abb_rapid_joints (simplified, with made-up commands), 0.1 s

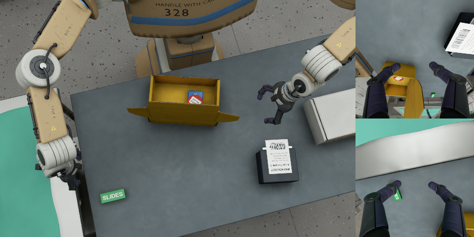R joints 108 38 -131 56 -71 28 -60, 470 -469 114, 0 1 -100, -98 21 1, 60, tips 0 -38 146, 0 38 146. L joints 105 33 -103 101 -66 16 -18, 404 163 146, -1 -29 -96, 100 2 -1, 64, tips 0 41 146, 0 -40 147. Torso joints 514. Base. Camera 651 -179 1280, -23 5 -97, 21 98 0
T_ROB_R: MoveAbsJ [107.6,38.2,-131.1,56.1,-71.1,27.9,-60.0], v10, fine, tool0;
T_ROB_R: g_MoveTo 59.9;
T_ROB_R: Set_thumb [0.0,-38.2,145.8];
T_ROB_R: Set_index [0.0,38.3,146.1];
T_ROB_L: MoveAbsJ [104.6,32.7,-103.4,101.2,-65.8,16.0,-17.5], v10, fine, tool0;
T_ROB_L: g_MoveTo 63.6;
T_ROB_L: Set_thumb [0.0,40.5,145.9];
T_ROB_L: Set_index [0.0,-39.7,146.6];
Set_torso [514.0];
Set_base [0.0,0.0,0.0];

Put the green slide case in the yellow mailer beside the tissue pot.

T_ROB_R: MoveAbsJ [107.7,38.2,-131.0,56.2,-71.1,27.8,-60.0], v400, fine, tool0;
T_ROB_R: g_MoveTo 60.1;
T_ROB_R: Set_thumb [0.0,-38.5,145.8];
T_ROB_R: Set_index [0.0,38.6,146.1];
T_ROB_L: g_MoveTo 63.7;
T_ROB_L: Set_thumb [0.0,40.7,146.0];
T_ROB_L: Set_index [0.0,-39.8,146.6];
Set_base [0.7,-17.6,6.2];
